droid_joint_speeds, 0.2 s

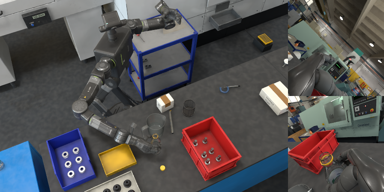R joints 88 93 -94 84 -48 30 -161, 492 -540 138, 47 68 -57, 82 -57 0, 59, tips 15 5 124, 21 76 126, 4 84 125, -12 80 122, -28 67 109. L joints 73 42 -16 128 67 -56 112, 358 90 524, 7 -99 9, -96 -9 -25, 96, tips 15 12 123, 21 -106 124, 4 -106 125, -13 -107 122, -28 -104 102. Torso joints 385. Camera 752 -1236 1641, -24 53 -81, 93 36 -5

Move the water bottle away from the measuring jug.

[0.00, 0.00, 0.00, 0.00, 0.00, 0.00, 0.00, 0.57, 0.005, 0.068, -0.005, 0.001, -0.031, -0.009, 0.000, -0.021, -0.005, 0.000, -0.010, 0.000, 0.001, 0.017, 0.000, 0.00, 0.00, 0.00, 0.00, 0.00, 0.00, 0.00, 0.00, 0.000, 0.000, 0.000, 0.000, 0.000, 0.000, 0.000, 0.000, 0.000, 0.000, 0.000, 0.000, 0.000, 0.000, 0.000, 0.000]
